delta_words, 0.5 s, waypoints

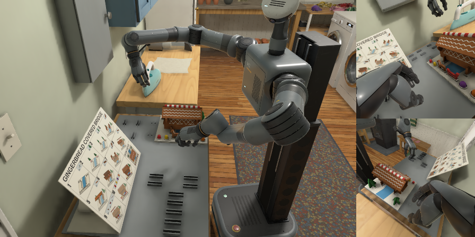R -173 617 1264, 30 91 27, 4 27 -96, 30, tips 16 23 124, 26 70 125, 6 70 125, -13 40 66. L 40 742 892, 2 96 27, 98 4 -22, 30, tips 16 -24 124, 26 -70 124, 6 -70 125, -13 -40 66. Base. Camera 1638, 0 56 83, 100 1 0

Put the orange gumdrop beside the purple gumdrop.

done
